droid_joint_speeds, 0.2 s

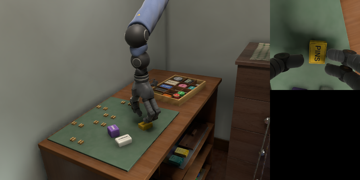R joints 90 14 -117 103 -64 -6 30, 654 39 54, -1 0 -100, -84 54 0, 39, tips 0 -32 159, 15 30 161, -15 29 160. Torso joints 785. Camera 322 902 597, 36 -84 -40, -93 -36 -7

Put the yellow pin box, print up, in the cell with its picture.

[-0.08, -0.01, -0.03, -0.01, 0.05, -0.12, 0.00, 0.75, 0.000, 0.000, 0.000, 0.000, 0.000, 0.000, 0.000, 0.000, 0.000, 0.000]
